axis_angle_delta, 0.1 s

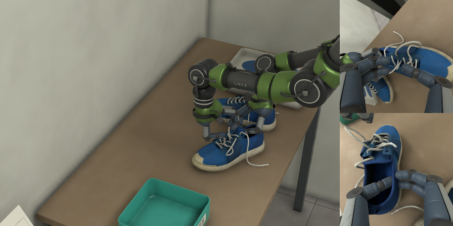R 485 17 55, 37 56 -75, 83 -56 0, 1, tips 0 -10 129, 12 6 129, -12 9 130. L 496 105 115, -48 -37 -80, 47 66 -59, 21, tips 0 18 129, 12 -20 131, -12 -20 131. Base. Camera 23 1438 1213, 37 -72 -59, -89 -45 -1

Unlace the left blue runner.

right position: -0.3 0.0 -0.7; rotation: -0.07 -0.78 -0.62 0.4; gripper: 0.1; thumb: 0.0 1.5 -1.1; index: 0.0 -1.1 -0.6; middle: 0.0 -1.3 -0.7
left position: -1.5 0.1 -1.3; rotation: -0.10 0.86 -0.50 9.9; gripper: 1.9; thumb: 0.0 -0.3 -0.1; index: 0.0 0.2 0.0; middle: 0.0 0.2 0.0
base: 0.0 0.0 0.0
